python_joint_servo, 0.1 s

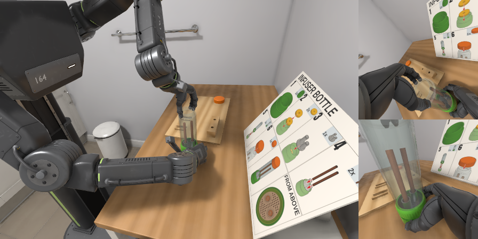R joints 33 6 -33 54 81 -60 -19, 517 40 18, -46 61 -65, 80 60 0, 56, tips 13 4 105, 19 73 105, 5 72 105, -9 36 47, -19 36 42. L joints 113 -2 -135 91 95 -78 147, 512 50 187, -1 1 -100, -45 -89 0, 45, tips 14 -8 105, 20 -64 105, 5 -66 105, -9 -36 47, -18 -35 42. Torso joints 784. Base. Camera 621 -419 471, -24 80 -55, 97 23 -8
right.servo_j([0.571, 0.109, -0.574, 0.943, 1.418, -1.039, -0.340])
right.gripper.move(0.056)
right.move_thumb(0.013, 0.004, 0.105)
right.move_index(0.019, 0.073, 0.105)
right.move_middle(0.005, 0.072, 0.105)
right.move_ring(-0.009, 0.036, 0.047)
right.move_little(-0.019, 0.036, 0.042)
left.servo_j([1.981, -0.042, -2.351, 1.590, 1.660, -1.362, 2.564])
left.gripper.move(0.045)
left.move_thumb(0.014, -0.008, 0.105)
left.move_index(0.020, -0.064, 0.105)
left.move_middle(0.005, -0.066, 0.105)
left.move_ring(-0.009, -0.036, 0.047)
left.move_little(-0.018, -0.035, 0.042)
torso.move(0.784)
base.move(0.000, 0.000, 0.000)

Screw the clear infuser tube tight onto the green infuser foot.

right.servo_j([0.572, 0.107, -0.574, 0.938, 1.419, -1.039, -0.345])
right.gripper.move(0.041)
right.move_thumb(0.013, 0.037, 0.099)
right.move_index(0.019, 0.055, 0.104)
right.move_middle(0.005, 0.056, 0.102)
right.move_ring(-0.009, 0.036, 0.046)
right.move_little(-0.018, 0.036, 0.042)
left.servo_j([2.028, 0.062, -2.364, 1.802, 1.349, -1.171, 2.365])
left.gripper.move(0.030)
left.move_thumb(0.017, -0.042, 0.097)
left.move_index(0.018, -0.047, 0.101)
left.move_middle(0.005, -0.047, 0.098)
left.move_little(-0.018, -0.034, 0.043)
